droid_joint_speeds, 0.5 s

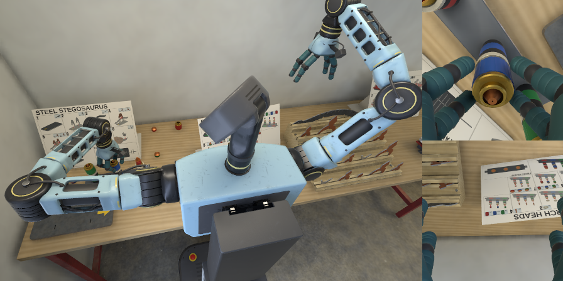R joints 7 140 24 86 144 -115 -73, 328 -341 532, 0 0 -100, 0 100 0, 112, tips 19 -66 131, 19 66 131, -19 66 131, -19 -66 131. L joints 40 97 -48 118 -89 81 167, 366 416 138, 0 0 -100, -80 60 0, 31, tips 19 23 131, 19 -24 131, -19 -24 131, -19 24 131. Torso joints 776. Base. Camera -267 162 922, 65 -17 -74, -21 -98 5

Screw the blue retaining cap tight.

[0.00, 0.00, 0.00, 0.00, 0.00, 0.00, 0.00, 0.00, 0.000, 0.000, 0.000, 0.000, 0.000, 0.000, 0.000, 0.000, 0.000, 0.000, 0.000, 0.000, 0.00, 0.00, 0.00, 0.00, 0.00, 0.00, -0.01, 0.85, 0.000, -0.014, -0.002, 0.000, 0.013, 0.000, 0.000, 0.020, 0.002, 0.000, -0.013, 0.000, 0.000, 0.000, 0.000, 0.000]
